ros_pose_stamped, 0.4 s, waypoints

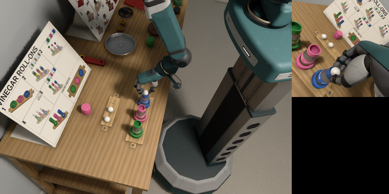R 381 -56 109, 0 0 -100, 98 -22 0, 18, tips 15 27 125, 24 61 126, 6 60 125. Base. Camera 577 514 987, -18 -52 -84, -97 22 8
pose: {position: {x: 0.3810, y: -0.0560, z: 0.1095}, orientation: {x: 0.780, y: 0.626, z: 0.001, w: 0.002}}
gripper: {position: 0.0178}
thumb: {thumb_x: 0.0150, thumb_y: 0.0273, thumb_z: 0.1249}
index: {index_x: 0.0243, index_y: 0.0607, index_z: 0.1257}
middle: {middle_x: 0.0061, middle_y: 0.0596, middle_z: 0.1246}
base: {forward: 0.0000, left: 0.0000, turn_left: 0.000}

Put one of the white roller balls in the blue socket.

pose: {position: {x: 0.3810, y: -0.0559, z: 0.1074}, orientation: {x: 0.780, y: 0.626, z: 0.000, w: 0.000}}
gripper: {position: 0.0353}
thumb: {thumb_x: 0.0149, thumb_y: 0.0185, thumb_z: 0.1240}
index: {index_x: 0.0242, index_y: 0.0729, index_z: 0.1247}
middle: {middle_x: 0.0060, middle_y: 0.0720, middle_z: 0.1249}
base: {forward: 0.0001, left: 0.0000, turn_left: 0.000}
